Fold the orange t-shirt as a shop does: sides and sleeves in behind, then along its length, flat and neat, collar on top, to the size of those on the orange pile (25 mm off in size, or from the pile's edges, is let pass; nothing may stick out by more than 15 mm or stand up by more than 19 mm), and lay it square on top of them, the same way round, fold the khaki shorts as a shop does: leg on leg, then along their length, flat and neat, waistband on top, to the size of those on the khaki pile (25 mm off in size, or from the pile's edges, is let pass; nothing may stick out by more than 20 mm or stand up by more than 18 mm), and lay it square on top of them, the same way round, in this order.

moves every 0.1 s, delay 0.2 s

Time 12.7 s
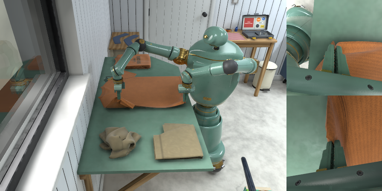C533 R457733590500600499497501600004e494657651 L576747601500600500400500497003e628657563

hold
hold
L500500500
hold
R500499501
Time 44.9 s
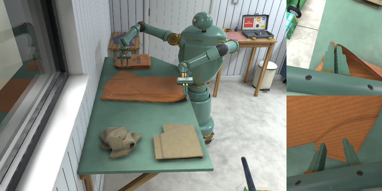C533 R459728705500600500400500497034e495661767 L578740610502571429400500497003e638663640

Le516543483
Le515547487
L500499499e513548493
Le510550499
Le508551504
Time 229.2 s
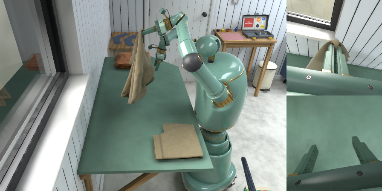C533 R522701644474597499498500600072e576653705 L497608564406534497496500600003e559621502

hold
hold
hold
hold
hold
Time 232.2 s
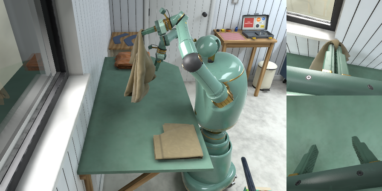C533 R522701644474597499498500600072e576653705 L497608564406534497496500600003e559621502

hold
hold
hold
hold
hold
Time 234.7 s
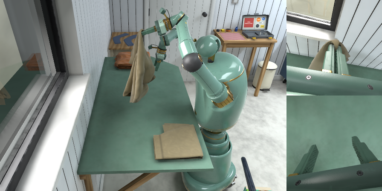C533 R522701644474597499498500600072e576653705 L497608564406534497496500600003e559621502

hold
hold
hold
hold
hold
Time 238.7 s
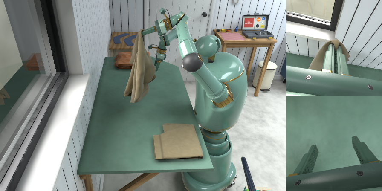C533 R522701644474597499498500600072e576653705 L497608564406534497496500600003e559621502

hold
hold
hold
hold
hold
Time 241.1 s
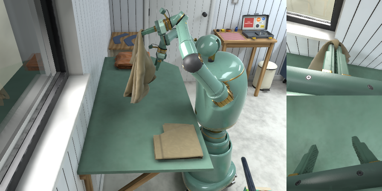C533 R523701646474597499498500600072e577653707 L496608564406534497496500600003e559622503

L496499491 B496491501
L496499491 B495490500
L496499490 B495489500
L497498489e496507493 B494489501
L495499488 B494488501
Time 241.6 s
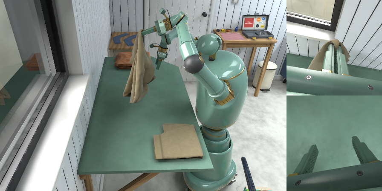C533 R526701651474597499498500600072e579653712 L496608564406534497496500600003e561624504

L494499487 B494487500
L495498488 B494487500
L495499488 B493487500
L495499486 B493486500
L494499486 B493486501
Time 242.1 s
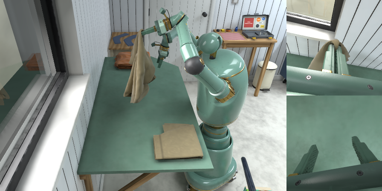C533 R529701658474597499498500600072e582653719 L496608564406534496496500600003e563627506

L494498487 B493486501
L494498486 B493485500
L494498485 B492485500
L493499486 B492485501
L494499485 B493484501
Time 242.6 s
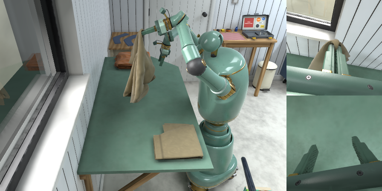C533 R532701664474597499497500600072e585653727 L497608564406534496496500600003e566630509

L493499485 B493484501
L493499486500501501500 B492485500
L494498486 B492485500
L495498485 B493485501
L494499486 B493485501
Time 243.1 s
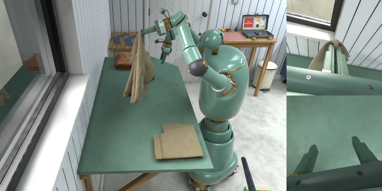C533 R536701674474597499497500600072e589653735 L496609565406534497496500600003e569634513

L493499486 B492485500
L494498486 B493486500
L496498487 B493486500
L494499487 B493487501
L494499488 B494487501
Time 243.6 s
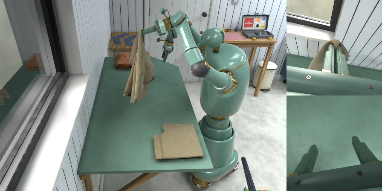C533 R540701682474597499497500600072e592653743 L497608565406534497497500600003e573637518

L495499488 B494487500
L495499489 B494488500
L496498489 B494489500
L496498489 B495490501
L497499491 B495490501
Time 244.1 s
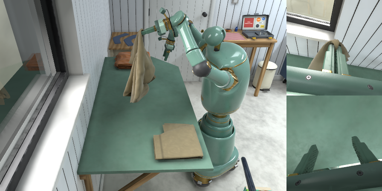C533 R543701689474597499497500600072e595653750 L496608565406534496496500600003e576639522

L496499491 B495491500
L497498492 B496492500
L498498492 B497492500
L498499493 B497493500
L498499495 B497494500
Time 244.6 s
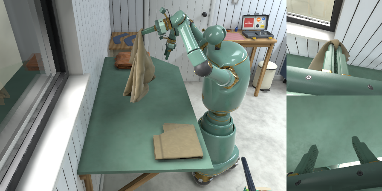C533 R545701694474597499497500600072e598653755 L497608565406534496496500600003e579641526

L499499496 B497495500
L499499496 B498496500
L499499497 B498497500
L500499498 B499498501
L501498499
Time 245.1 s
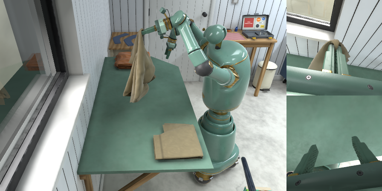C533 R547701697474597499497500600072e599653758 L497608565406534496496500600003e580641528

hold
hold
hold
hold
hold
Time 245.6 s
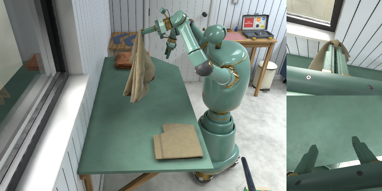C533 R547701697474597499497500600072e599653759 L496608564406534496496500600003e581642529

hold
hold
hold
hold
hold
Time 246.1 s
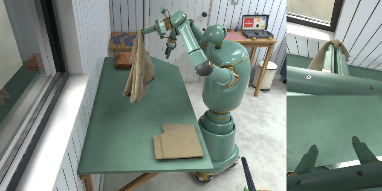C533 R547701697474597499497500600072e599653759 L496608565406534496496500600003e581642529

hold
hold
hold
hold
hold
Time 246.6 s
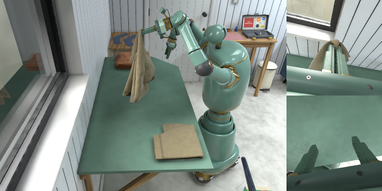C533 R547701697474597499496500600072e599653759 L496608565406534496496500600003e581642529

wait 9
R500500499500500501503
R496500495500499504500 L501498502
R492500490499497507500 L500498505
R489501487499496508500 L500498507
R488501485499497509505 L500498508
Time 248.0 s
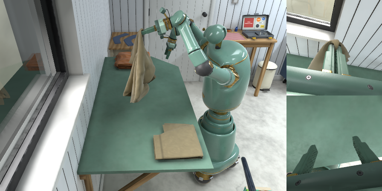C533 R546701696472596499496500600075e599653759 L496608565406534496496500600003e581641529

R487501482499497509500 L499498508
R487502480499497509504 L499498508
R486502479498497509500 L499497509
R486502478498496510503 L499497510
R487503478499496510500 L500498511
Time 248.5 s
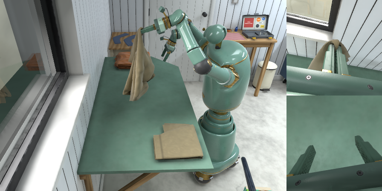C533 R540702688459591496490500600084e593652755 L496608569406534496496500600003e579640532

R487503478499497509503 L500498511
R488503478499497509500 L500497509
R490503478498497510504 L500497509
R492503477498497510500 L500498510
R492503477497496510503 L500498511
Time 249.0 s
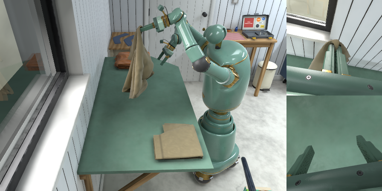C533 R531704675443582491484500599090e584651749 L494607575406534496496500600003e578639536

R492504477497496510500 L499497511
R492505476497496510503e484504487 L499497511500501501500
R493505475497496511500e483504484 L500497511500501502500
R493505475497497511504 L500498510500500502500
R494505475497497510500 L500498510
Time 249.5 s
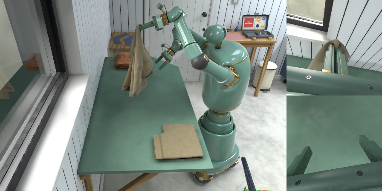C533 R526706663430570484478500597100e575653741 L493606580406534496496500600003e577637540

R494505475497496510503 L500498510500500501500
R496505475497496510500 L501497510
R497505476497496510503 L501498509500500501500
R498505477497497511500 L501498508500500502500
R499505478497497510500e486514481 L500498507
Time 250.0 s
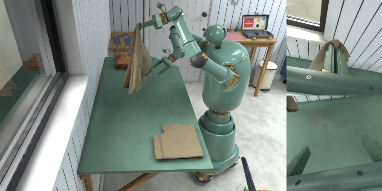C533 R522709649420554476471500596107e565658731 L493606586405532497496500600003e575636543

R500504478497497509500e487514481 L500499506
R501505478497497508500e488514482 L501499505
R502505477497497507500e489515482 L501499504
R502505477497497507500e491515479 L502498504
R502506477497497507500e491516480 L502499505
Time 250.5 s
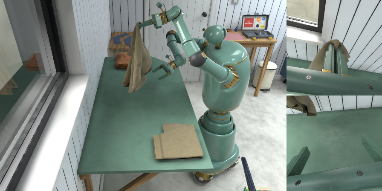C533 R522713636413538469466500594110e558667720 L492606589405531497496500600003e575636546

R501506477497497507500e492516480 L501499505
R501506478497497506500e493515482 L500499505
R502504479497497506500e495514482 L501498504
R502504480497497507500e496515483 L502498503
R502504481497497507500e497514484 L502498503
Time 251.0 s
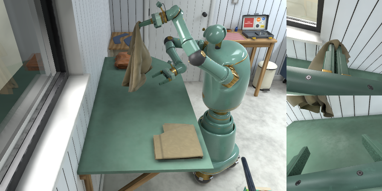C533 R522716625411526463462500592110e553675709 L492606592405531497496500600003e574635547

R501503484497497507500e498512486
R501502486497498507500e498511488 L501499502
R502502489497498507500e499513491 L501499502
R502501492497497506500e500513496
R501500495498498504500e500508499
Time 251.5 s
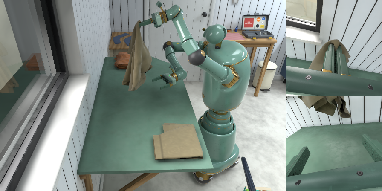C533 R522718614410512457457500590110e552682700 L492606593405531497496500600003e574635548

hold
hold
hold
hold
hold
hold
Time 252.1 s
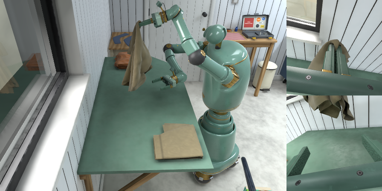C533 R522719612411505454454500589110e552686699 L492606593405531497496500600003e574635549

L501498501
hold
hold
hold
hold
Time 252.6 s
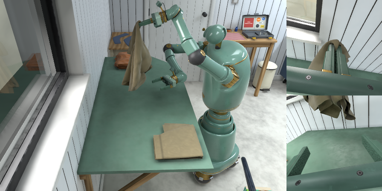C533 R522719612411505454454500589110e552686699 L492606594405531497496500600003e574635549

hold
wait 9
R501499501499499501500 L502497500500502501500
R501499501499499502495 L503495501500504502500
R501498501499499502500 L504493501500505503500
R500498501499499503493e501507505 L504492500500505503500
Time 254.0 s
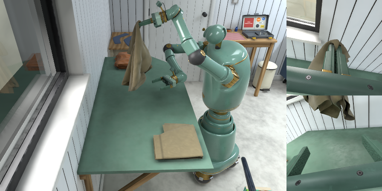C533 R522719612411504454454500589110e552686699 L492605594405530498497500600003e574635548

R500498501498499503500 L504491500500505502500
R500498502498499503500 L504491501500505502500
R500498502499499503500 L505490501500505503500
R500498502499499503495e501503505 L505490501500505503500
R499497502498499503500e502505506 L505490501500505502500
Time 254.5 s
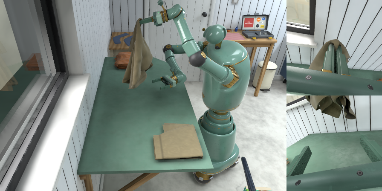C533 R522718612412499452452500588103e552688701 L494602594404527507507500600003e575636546

R499498502498498502500 L505490501500504502500
R500498501498498502500 L505490501500504502500
R500497501499499503495e501506505 L505490501500505503500
R500497502498499504500e501507505 L505489501501507503500
R499497502497499504500 L505489502501508503500
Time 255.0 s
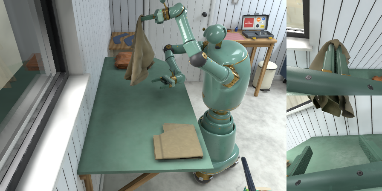C533 R522717613414493450450501586098e553689703 L496597595404524515515500599003e575636544

R499496502497499504500 L506488502501508503500
R499495502498499504496e502506505 L507488502501508503500
R498494502498499504500e503507507 L507487501501508503500
R498494502497499505500e502506506 L507487501501508503500
R498494502497499505500e501503504 L507487502501509503500
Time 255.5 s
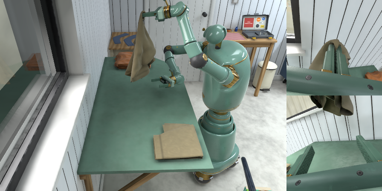C533 R521716614415485449448500586089e553692706 L498592596406519528529500596003e576637542

R498494502498499504496e501501504 L507487502501509503500
R497492502498499504500e501501504 L507487502502508503500
R498492503497499504500e501503505 L508488502501508503500
R498493503497498504500 L507488501501508503500
R498494502497498505495 L506488502501508503500
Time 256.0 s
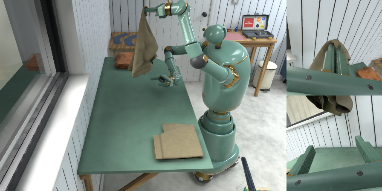C533 R519713615418477448447500585085e554694708 L501586596410515542542500591003e576637542

R498493502497499505500 L506490502501508503500
R498493502498499504500e502504504 L506492502502508503500
R498493502498499504500e503506505 L505493501501507502500
R498494502497498504500e503505505 L505493501500505501500
R498493503497498504500 L506493502501504501500
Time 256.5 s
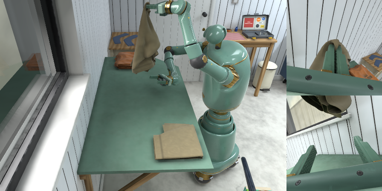C533 R517709616422467447444500583080e555695710 L504580597418509557557500582003e575637542

R498493503498498503496 L506494502501504501500
R498493503498498503500 L504495501500504501500
R497493502497498504500e501503504 L504494501500504501500
R498493502497498504500e502506505 L505494501501504501500
R498493503497498503497e502504505 L505494501501504500500
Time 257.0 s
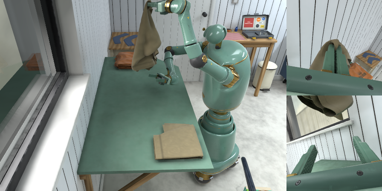C533 R516705618426460446441500581076e556696712 L506577598423508563564500577003e575637543

R498493503497498504500e502501504 L504495501500504500500
R499493502498498504500e501500502 L504496501500504501500
R499494502498498504500e501502502 L504497501501504501500
R499495502497498504500e501504502 L503497501501504501500
R499496501497497503500e501504501 L503497501500504501500
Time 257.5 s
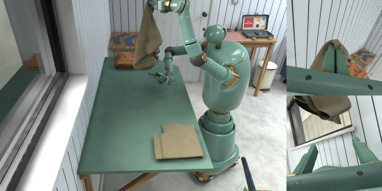C533 R514702619431452446438500579073e556698714 L508575599428508569569500572003e575635545

R500496501498498503497 L503497501500504500500
R501497501499499502500
hold
hold
hold
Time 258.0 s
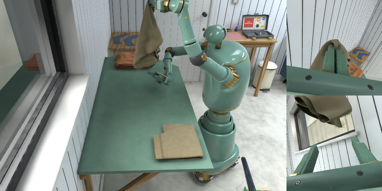C533 R514700620436446446436500577070e557699714 L509574599433507574574500567003e575635546

hold
hold
hold
hold
hold
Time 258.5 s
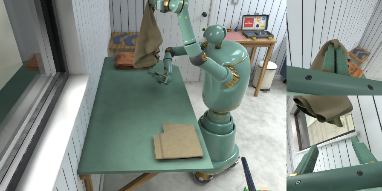C533 R514700620436446445435500576070e557699714 L509574599433507574574500567003e575635546

hold
hold
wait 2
R497496499500499503500
R494493497501499506496
R492492496502499506500
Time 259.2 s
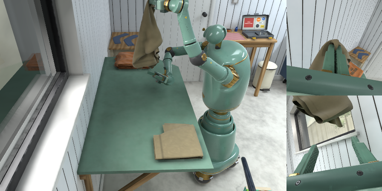C533 R514700620436446445435500576070e557699714 L509574599433507574574500567003e575635546

R491491496502499506496
R489490495502498506500 L502499500500501501500
R488489495502498506500
R488489495502499506500 L501499500
R488489495502499506495
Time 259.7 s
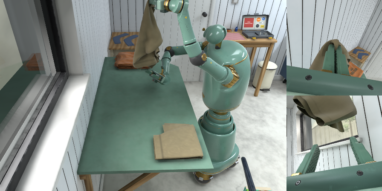C533 R509696617444441442434490574064e555696712 L509574599433507574574500567003e575635546

R488489495502499506500
R488489494502499506500
R489490495502499506500
R492492496502498506496
R494493497501498506500
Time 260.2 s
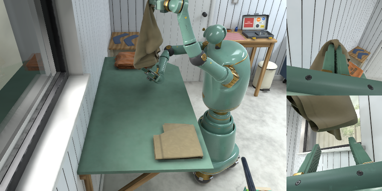C533 R501690614452437439434480572059e554692707 L509575599433507574574500567003e575635546

R495494498501499506500e500503495
Re501504498
R500499500
hold
hold
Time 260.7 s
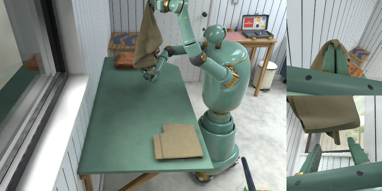C533 R498687613460434436435472570055e553692704 L509575599433507574574500567003e575635546

hold
hold
hold
hold
hold
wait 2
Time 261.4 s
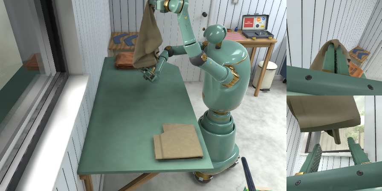C533 R498687613460434436435472570055e553692704 L509575599433507574574500567003e575635546

hold
hold
hold
hold
hold
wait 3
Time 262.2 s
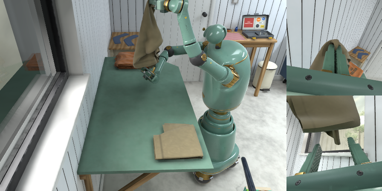C533 R498687613460434436435472570055e553692704 L509575599433507574574500567003e575635546

hold
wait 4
R500499500500500500497
R499496497
R497492494
R495489492
